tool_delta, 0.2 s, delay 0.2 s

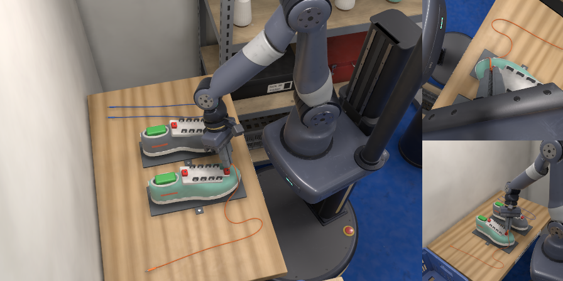R 45 1108 682, 23 90 -37, -51 -21 -83, 4. Base. Camera 1239, 0 83 56, 100 0 0

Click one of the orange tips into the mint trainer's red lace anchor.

R498501504501500499496
